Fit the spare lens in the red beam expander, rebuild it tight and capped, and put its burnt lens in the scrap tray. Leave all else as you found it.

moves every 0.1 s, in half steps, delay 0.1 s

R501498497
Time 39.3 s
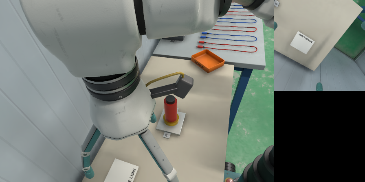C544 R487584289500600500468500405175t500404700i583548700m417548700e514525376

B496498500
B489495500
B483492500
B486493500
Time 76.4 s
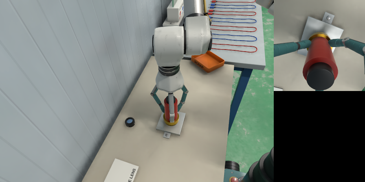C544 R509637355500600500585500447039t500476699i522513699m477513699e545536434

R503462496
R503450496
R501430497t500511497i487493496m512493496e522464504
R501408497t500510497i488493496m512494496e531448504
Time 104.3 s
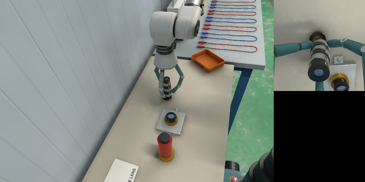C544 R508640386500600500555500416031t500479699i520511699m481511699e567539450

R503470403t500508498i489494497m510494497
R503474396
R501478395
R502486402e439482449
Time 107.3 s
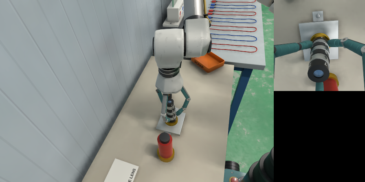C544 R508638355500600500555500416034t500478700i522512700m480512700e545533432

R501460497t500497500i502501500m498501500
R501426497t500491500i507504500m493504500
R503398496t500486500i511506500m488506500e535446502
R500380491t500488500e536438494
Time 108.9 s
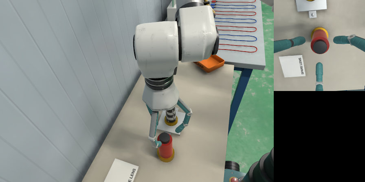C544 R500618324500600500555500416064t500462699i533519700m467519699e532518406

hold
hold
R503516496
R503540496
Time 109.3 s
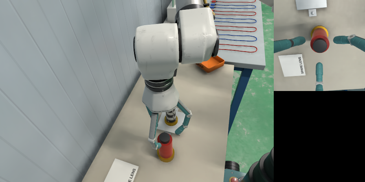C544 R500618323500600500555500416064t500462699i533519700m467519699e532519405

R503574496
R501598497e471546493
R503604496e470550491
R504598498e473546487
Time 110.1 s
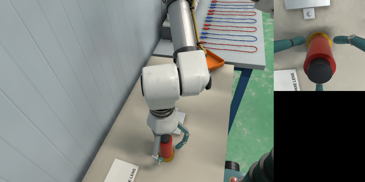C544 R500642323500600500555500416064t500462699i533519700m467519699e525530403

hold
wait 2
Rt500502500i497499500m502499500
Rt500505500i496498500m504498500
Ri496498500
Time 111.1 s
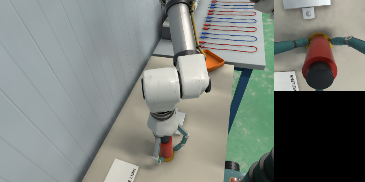C544 R500643323500600500555500416052t500468699i528516700m472516699e524531402

Rt500504500i495498500m504498500
Rt500504500i495498500m504498500
Rt500499500i499500500m504498500
Rt500502499i496497498m503498499
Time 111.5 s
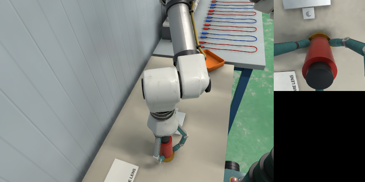C544 R500643323500600500555500416042t500473700i523514700m477514699e524531402

Rt500507498i490494497m508495498
Rt500512497i485492495m513493496
Rm513492496
Ri486492496
R502490499m513492496
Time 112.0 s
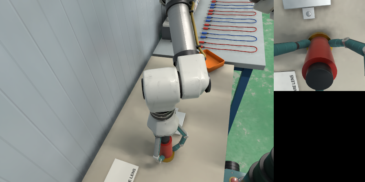C544 R500643323500600500555500416039t500474699i522513699m478513699e524531402

R502478499i487491496
R501458497
R503440496
R501412497e525456509
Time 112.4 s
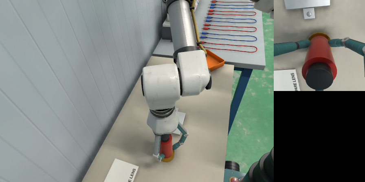C544 R500640323500600500555500416039t500474699i522513699m478513699e525530403

R502390499e533444512
R503370501e541438517
R506366511e545442526
R511376528e550452539
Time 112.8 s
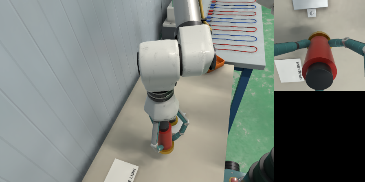C544 R500624324500600500555500416039t500474699i522513699m478513699e530522405

R517394552e559460555
R524422583e568478579
R532448606e576492595
R535470620e583504603
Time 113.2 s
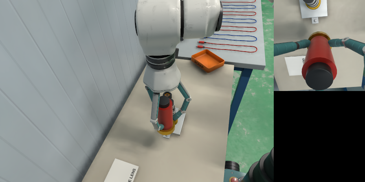C544 R502608332500600500555500416039t500474699i522513699m478513699e538515412

R535486620
R530494602
R524496578
R517498548
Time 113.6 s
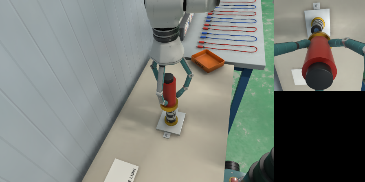C544 R507606350500600499555500416039t500474699i522513699m478513699e551516427

hold
hold
hold
R501496497
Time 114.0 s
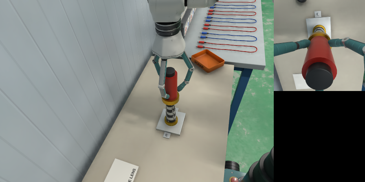C544 R509606355500600500555500416039t500474699i522513699m478513699e555518432

hold
R501500497
R501518497
R501540497e491518505
R501564497e485526506
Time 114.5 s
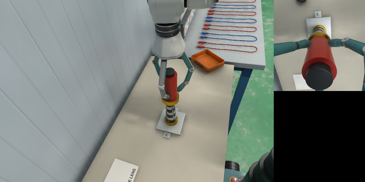C544 R509607355500600500555500416039t500474699i522513699m478513699e555518432

R501580497e480534504
R501590497e476542506
R501592497e474546507
R501580497
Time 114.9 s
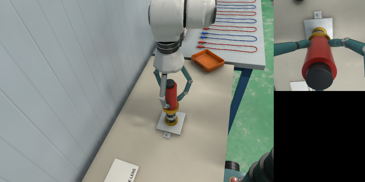C544 R508618355500600500555500416039t500474699i522513699m478513699e551522432

R503568496
R503554496
R503544496
R503540496
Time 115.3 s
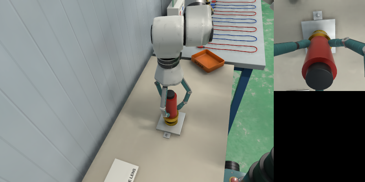C544 R508630355500600500555500416039t500474699i522513699m478513699e547528432

R503534496
R504524498
Rm514492495
hold
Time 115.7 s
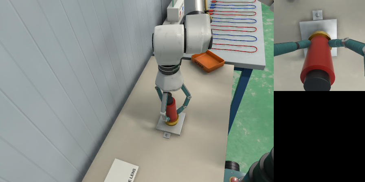C544 R508635355500600500555500416039t500474699i521513699m477513699e545532432

Ri488492497m516492495
hold
Rm514491495
R501498497t500507499i490495498m510493497
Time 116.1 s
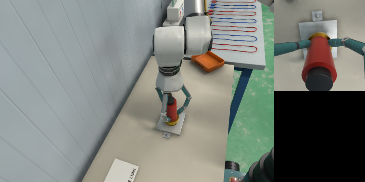C544 R509637355500600500555500416039t500474699i523512699m478514699e545533433

Rt500502499i496498499m503498499
Rt500499500i501500500m500501500
Rt500499500i501501500m499501500
Rt500499500i501501500m499501500
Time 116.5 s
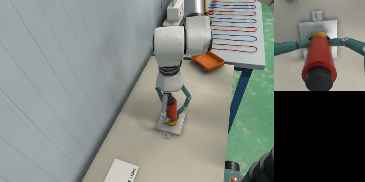C544 R508637355500600500555500416042t500473699i524513700m477514699e545533433

Rt500498500i502501500m498501500
R501500497500494500500t500494500i505503500m495503500
R501510497500464500500t500490500i509505499m491504500e499508503
R501522497500428500500i507505500e496518505
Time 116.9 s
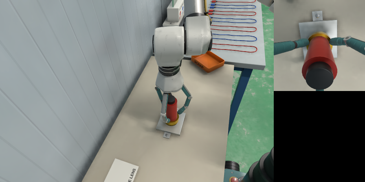C544 R508637355500600500556500417051t500468699i528515700m473517699e545533433

R502530499500400500500m495502500e493526504
R502532499501392502500t500498501e494528506
R502524499501416502500e497522506
Re500512504
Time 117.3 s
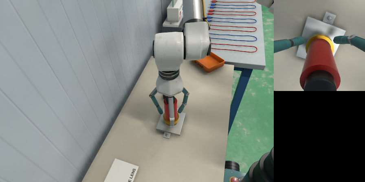C544 R508641355500600500585500447064t500462699i533519700m467519699e544535433

hold
R501500497500492500500
hold
hold
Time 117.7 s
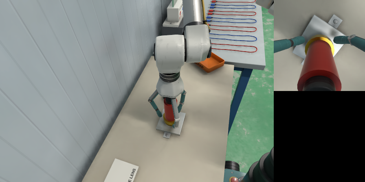C544 R508643355500600500594500466065t500461700i533519700m467519699e544537433

hold
R501498497500502500500t500503500i497499500m502499501
Rt500505500i496497500m504498501
R501498497500504500500t500505500i496497500m504497500
R503498496500506500500t500506500i495497500m505497500
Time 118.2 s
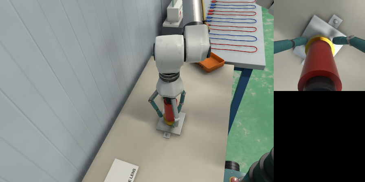C544 R508643355500600500594500466058t500465700i531518700m470518700e544537433

R503498496500514500500t500506500i495498500m505497500
R501498497500528500500t500508498i490494498m510494498
R501498497500564500500t500523493i470483490m529483490
R501498497500602500500t500536487i454475480m544474480e503496501
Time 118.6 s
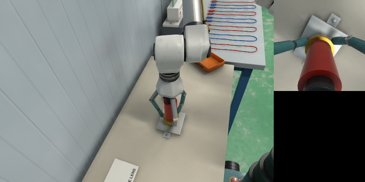C544 R508643355500600500591500458052t500468700i529516700m473516700e544537433

R501498497500630500500t500532489i458477482m540476483
R503496496500644500500t500529491i460479484m537477485
R503496496502650499500t500528491i462479485m535477485e502492499
R503496496502652499500t500527492i463480486m535478486
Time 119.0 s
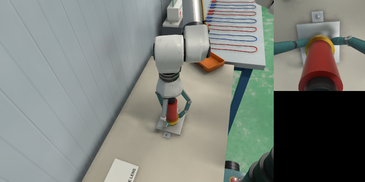C544 R508643355500600499546500411050t500470699i528516699m474516699e544536433

R503496496502652499500
R503498496500652500500e504492500
R503498496501654502500
R502496495500654500500
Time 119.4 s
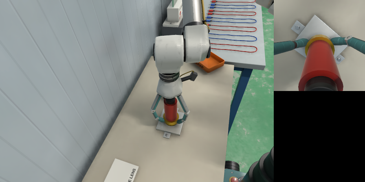C544 R508643355500600500478500402050t500470699i528516699m473516699e544536432

R500496496500654500500
R500496496500652500500e503494501
R500496496500652500500
R500496496500652500500
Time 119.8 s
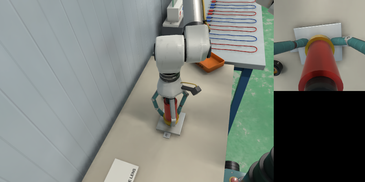C544 R509643355500600500410500457050t500469699i528516699m473516699e544535432

R500498496500654500500e502496499
R500498496500654500500
R500496496500654500500e504488498
R498496496500654500500t500527492i464481486m535479486
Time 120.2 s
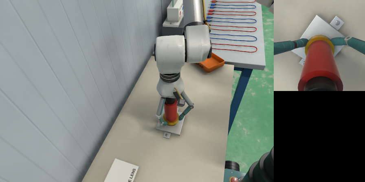C544 R509643355500600500407500536050t500470699i528516699m473516699e543534431

R499496498500654500500i464480486
R499498498500646500500e504498503
R499496498500608500500
R499496498500564500500
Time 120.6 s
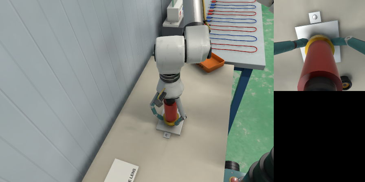C544 R509643355500600500460500591050t500470699i527516699m473516699e543532430

hold
hold
hold
Rm536479485
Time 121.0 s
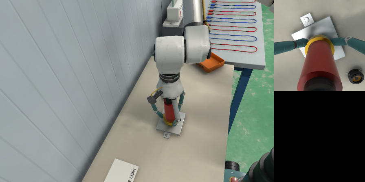C544 R509643355500600500478500597050t500470699i527516699m473516699e543532430

Rt500521494i472484490m528484490
Rt500507499i490495498m510494498
R499496498500498500500t500499500i501500500m499500500
R501496497500496500500t500499500i501501500m499501500
R501498497500494500500t500499500i502501500m499501500
R502498499500488500500t500499500i502501500m499501500
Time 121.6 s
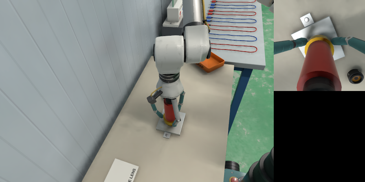C544 R508643355500600500477500597055t500467699i529517700m470517700e543532430

R502498499500474500500t500495500i504502500m496503500
R502498499500438500500t500494500e505500504
R503498496500402500500t500496500
R503498496500372500500
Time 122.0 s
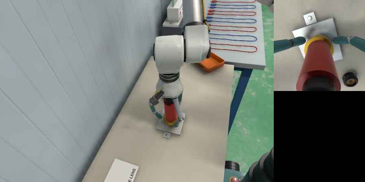C544 R508643355500600500460500592064t500462699i533519700m467519700e543532431

R503498496500358500500e504508507
R501498497500354500500
R502500499500352500500
R501498497500352500500e504506507
